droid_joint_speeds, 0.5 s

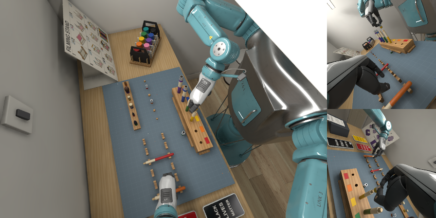R joints 120 18 -86 124 74 -74 70, 402 50 185, 0 0 -100, 74 67 0, 2, tips 18 34 106, 19 57 108, 7 45 65. L joints 108 57 -104 72 -38 78 98, 531 307 84, -11 -15 -98, -2 99 -15, 11, tips 15 -29 125, 15 -65 125, 7 -43 74. Torso joints 193. Base. Camera 560 313 717, -5 -45 -89, -99 11 0

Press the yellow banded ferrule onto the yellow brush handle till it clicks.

[0.00, 0.00, 0.00, 0.00, 0.00, 0.00, 0.00, 1.00, 0.000, 0.000, 0.000, 0.000, 0.000, 0.000, 0.000, 0.000, 0.000, -0.03, -0.36, -0.10, -0.76, -0.01, 0.39, 0.20, 0.89, 0.000, 0.000, 0.000, 0.000, 0.000, 0.000, 0.000, 0.000, 0.000, 0.000, 0.000, 0.000, 0.000]
